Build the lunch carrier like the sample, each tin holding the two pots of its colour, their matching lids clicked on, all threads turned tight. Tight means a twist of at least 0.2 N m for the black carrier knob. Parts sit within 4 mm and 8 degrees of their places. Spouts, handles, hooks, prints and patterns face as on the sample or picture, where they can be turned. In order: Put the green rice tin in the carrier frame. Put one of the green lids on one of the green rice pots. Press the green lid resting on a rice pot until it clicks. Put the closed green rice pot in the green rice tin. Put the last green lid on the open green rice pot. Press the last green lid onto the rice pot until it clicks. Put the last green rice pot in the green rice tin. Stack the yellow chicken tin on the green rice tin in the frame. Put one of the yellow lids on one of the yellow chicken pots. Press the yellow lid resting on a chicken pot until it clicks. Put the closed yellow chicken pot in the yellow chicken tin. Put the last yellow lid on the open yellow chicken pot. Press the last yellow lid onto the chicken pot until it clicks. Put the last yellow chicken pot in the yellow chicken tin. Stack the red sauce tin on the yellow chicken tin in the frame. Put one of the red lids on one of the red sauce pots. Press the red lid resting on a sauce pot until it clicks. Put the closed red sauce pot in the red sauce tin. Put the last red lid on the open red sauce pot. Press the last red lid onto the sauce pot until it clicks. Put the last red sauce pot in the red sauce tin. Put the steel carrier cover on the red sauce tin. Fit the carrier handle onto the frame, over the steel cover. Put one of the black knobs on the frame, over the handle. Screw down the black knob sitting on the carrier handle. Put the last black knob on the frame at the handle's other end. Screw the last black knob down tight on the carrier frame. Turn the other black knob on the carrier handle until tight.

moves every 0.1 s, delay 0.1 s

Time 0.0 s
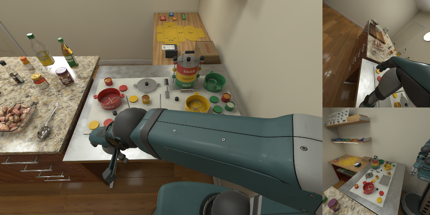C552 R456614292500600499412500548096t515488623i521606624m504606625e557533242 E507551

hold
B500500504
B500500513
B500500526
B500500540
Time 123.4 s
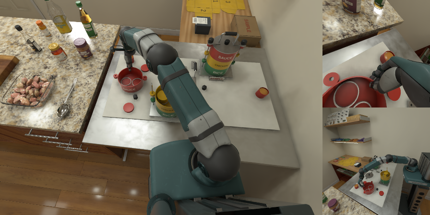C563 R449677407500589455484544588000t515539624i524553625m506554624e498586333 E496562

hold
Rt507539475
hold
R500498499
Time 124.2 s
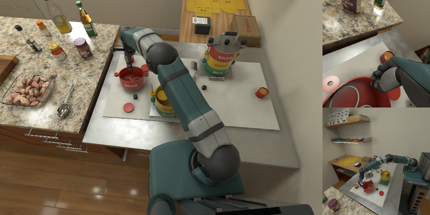C563 R449676407500589455484544588000t515541623i523552624m507553624e498586332 E496562

R500475500
R500467500
R501467499
R507469497
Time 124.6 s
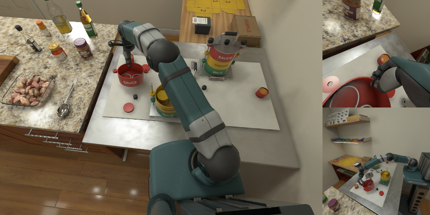C563 R449667407500589455484544588000t515541623i523552624m507553624e498582331 E496562

R514470494500500500500
R524467491t507538476i495481490m498479487
R531462488500501499500
R535459486500501499500
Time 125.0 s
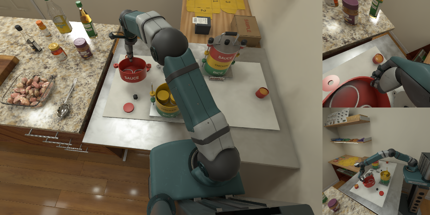C563 R456654404500590456484543589000t515541623i524551624m506553624e502570327 E496562

R536459484
R537460483500500499500
R537461481501500499500
R538463478501500499500
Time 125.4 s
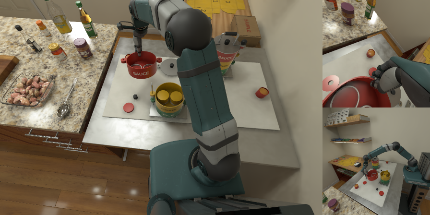C563 R471638397500591458485542590000t515541623i524551624m505553624e512554318 E496562

R538465475502500499500
R539469472503500500500
R538472469504501500500
R538477464505501501500
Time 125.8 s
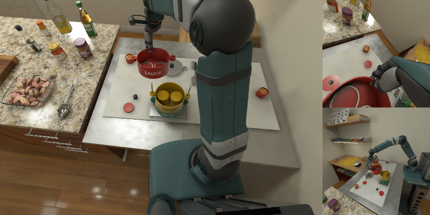C563 R486625387500593462485537592000t515541623i524551624m505553624e521539303 E496562

R537482461505502501500
R535489460506502501500
R530494462507502501500
R523500470506502501500
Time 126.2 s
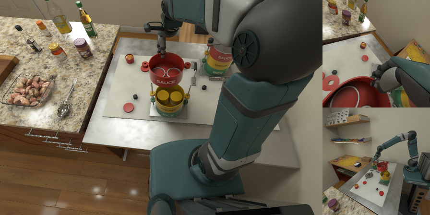C563 R500619371497596472487528595000t515541623i524551624m505553624e531529282 E496562

R515503479504502501500
R508503490
hold
hold
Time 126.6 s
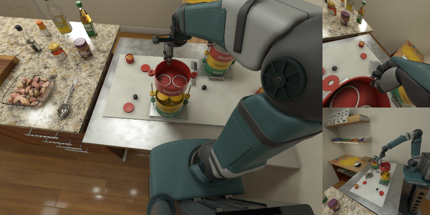C563 R505619364495597478489522597000t515541623i524551624m505553624e535527269 E496562

R501499500
hold
hold
hold
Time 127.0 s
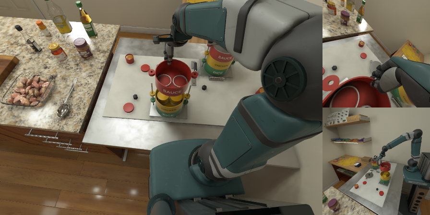C563 R506619364495597477489522597000t515541623i524551624m505553624e535527269 E496562

hold
hold
R500500500
hold
hold
R500500500
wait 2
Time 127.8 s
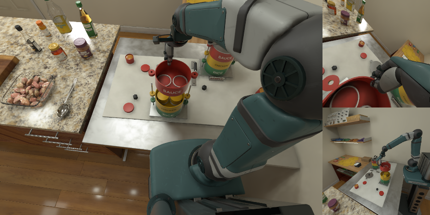C563 R506620364495597477489522597000t515541623i524551624m505553624e535527269 E496562

R499512499498502500500
R499525499497504501500
R500530499497503501500
R500525500498502500500
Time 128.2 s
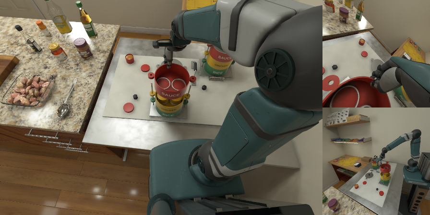C563 R505626363494597475492524597000t515541623i524551624m505553624e534527272 E496562

R500515499
Rt508538476i494481489
R500500500
hold
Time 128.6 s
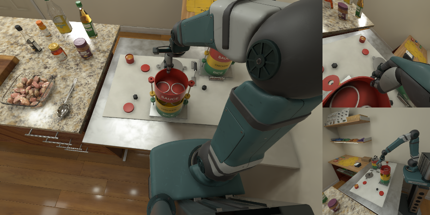C563 R505632363493596474493525596000t515541623i524551624m505553624e533528276 E496562

hold
hold
hold
R500504500500499500500
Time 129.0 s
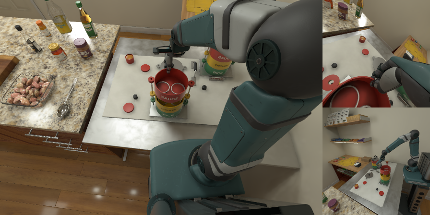C563 R505632363493596474493525596000t515541623i524551624m505553624e533528276 E496562

R500508500
R500510500
R499510500
R500509500
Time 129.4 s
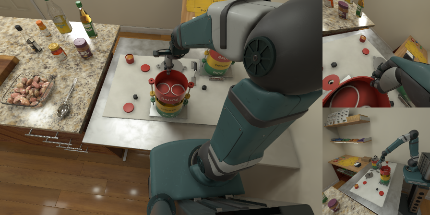C563 R505635363494597475492525597000t515541623i524551624m505553624e533528277 E496562

R500507500
R500504500
hold
hold
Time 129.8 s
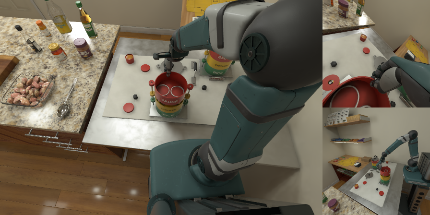C563 R505638363494597475492525597000t515541623i524551624m505553624e532529279 E496562

hold
hold
R500506500
R500512500
R500514500
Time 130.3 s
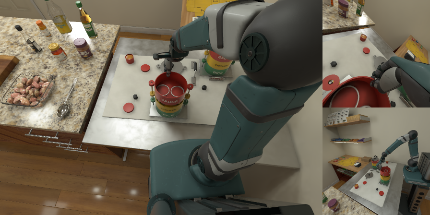C563 R505639363494597475492525597000t515541623i524551624m505552624e532529280 E496562

R500510500
R500505499
hold
R500500500
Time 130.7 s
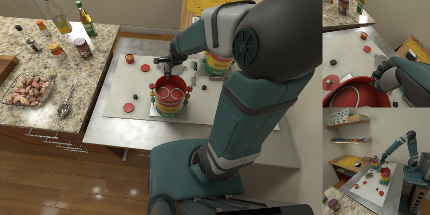C563 R505644363494597475492525597000t515541623i523551624m505552624e531530283 E496562

hold
Rt506530484i496485492m499484490
Rt502511496i499495498m500494497
R500499500t500499500i500501500m500501500
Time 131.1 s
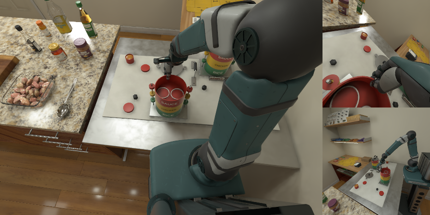C563 R505644363494597475492525597000t515541623i523551624m506552624e531530283 E496562

Rt500497500i500503500m499503500
R499497500500500500500t500496500i500505500m500505500
R499487500t500493500i500508500m500508500
R499477501t500493501i500508501m500508501
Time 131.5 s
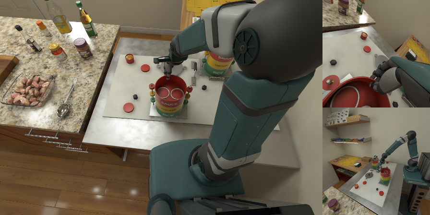C563 R505643363494597475492525597004t515536623i524556624m506556624e531530283 E496562

R495475509500499500500t500483501i500518501m500518501
R488480519501497500500t500474501i500527501m500527501
R481494532501496500500t500476500i500524500m501523500
R476507540502496500500
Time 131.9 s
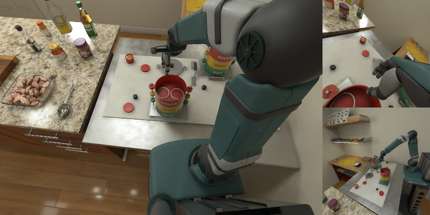C563 R502634369495597475490524597050t515515625i524580626m506580626e532529281 E496562

R474518541503495500500
R474524539504495500500
R476528537505495500500m500501500
R476531535506494500500
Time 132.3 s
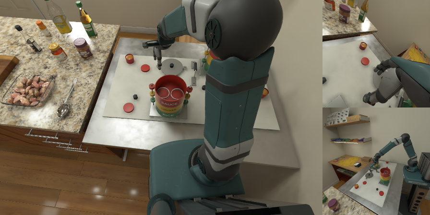C563 R492641385496598478483521596068t515505624i524588625m507588625e526535297 E496562

R476533534507494500500
R477534533507494500500
R478535532507494500500
R478535532508494500500
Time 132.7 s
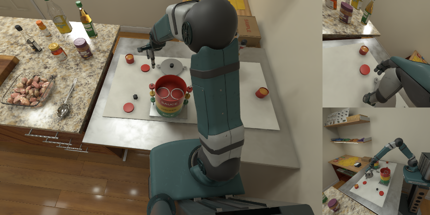C563 R483654400498599486475513596069t515505624i524588625m507589625e519545311 E496562

R477534532508493500500
R478533531508493500500
R482527525507494500500
R487520518506496500500
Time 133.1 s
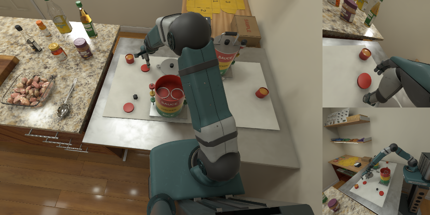C563 R474668413500600495466504594069t515505624i524588625m507589625e513558323 E496562

R493509510
R497503504
R500501500501500500500
hold
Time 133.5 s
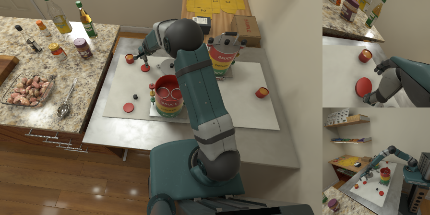C563 R472672417500600499464501593069t515505624i524588625m507589625e511564327 E496562

R500500500
hold
hold
hold
R500509500
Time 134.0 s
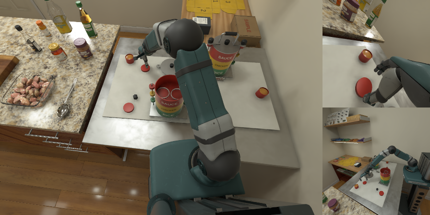C563 R472672417500600500463500593069t515505624i524588625m507589625e511564327 E496562

R500519500
R500525500
R500524500
R500518500
